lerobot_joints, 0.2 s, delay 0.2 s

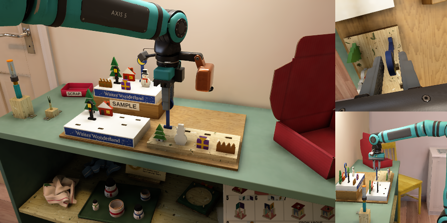R joints 46 -3 108 0 75 68, 444 -399 112, 0 1 -100, 91 -41 0, 24. Camera -290 -325 454, 89 -9 -45, -10 -99 -1
{"j1.pos": 46.2, "j2.pos": -3.3, "j3.pos": 108.4, "j4.pos": 0.3, "j5.pos": 75.0, "j6.pos": 67.7, "grip.pos": 22}

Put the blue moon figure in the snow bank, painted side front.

{"j1.pos": 46.1, "j2.pos": -3.3, "j3.pos": 108.4, "j4.pos": -0.2, "j5.pos": 74.9, "j6.pos": 68.0, "grip.pos": 0}
